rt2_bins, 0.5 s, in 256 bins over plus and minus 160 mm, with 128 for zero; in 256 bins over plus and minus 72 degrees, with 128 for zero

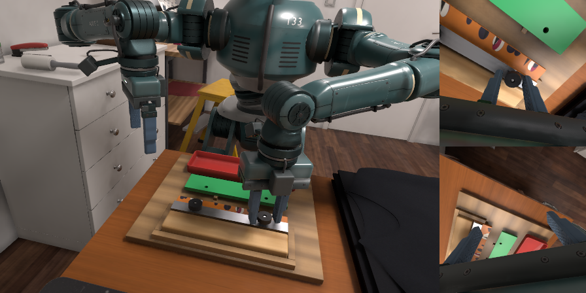R 449 -204 142, 0 1 -100, -78 -62 -1, 110. L 516 59 55, 0 0 -100, -35 94 0, 35. Base. Camera 936 34 400, -88 -14 -46, -20 98 8

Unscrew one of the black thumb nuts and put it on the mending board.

0 128 128 128 128 128 128 0 128 127 128 128 127 27 175 128 128 128
